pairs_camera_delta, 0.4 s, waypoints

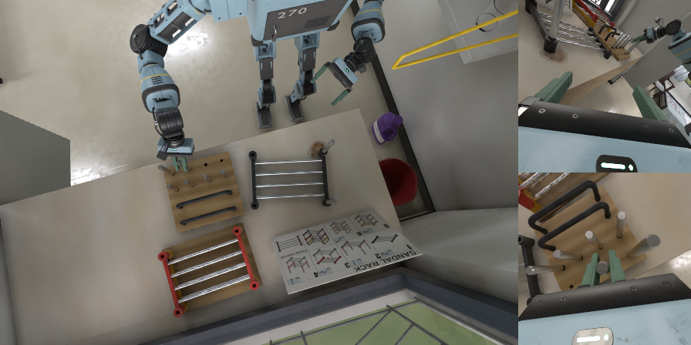R -280 -18 1077, -1 69 72, -100 -3 1, 17. L 248 -309 1141, -70 70 13, -71 -65 -27, 110. Base. Camera 1190, -1 -16 -99

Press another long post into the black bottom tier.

R: position x=+0 y=-4 z=-26 rotation rx=+0.0 ry=+0.1 rz=+0.0 grip=-17 | L: position x=+0 y=+0 z=+0 | base forward=+0 left=+0 turn_left=+0.0
